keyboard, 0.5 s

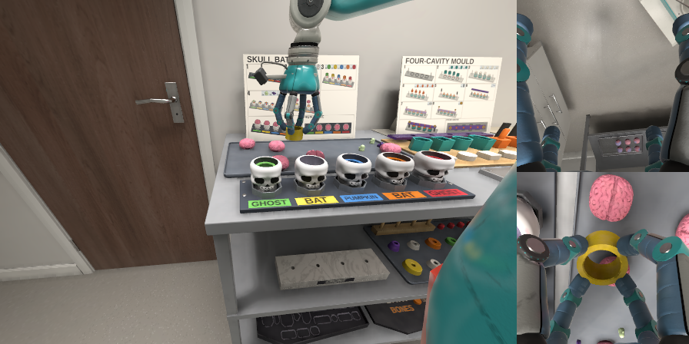R 87 103 413, -1 100 0, 48 0 88, 36, tips 0 -25 122, 24 0 122, 0 24 122, -25 0 122. L -489 -51 -96, 0 100 0, 75 0 66, 126, tips 0 73 123, 73 0 123, 0 -73 123, -73 0 123. Base. Head -41 29. Camera 214, 0 48 88, 100 0 0

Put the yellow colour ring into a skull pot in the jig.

R> d16 f1 s90 q18 x15 thumb 0 -1 1 index 1 0 1 middle 0 1 1 ring -2 0 1
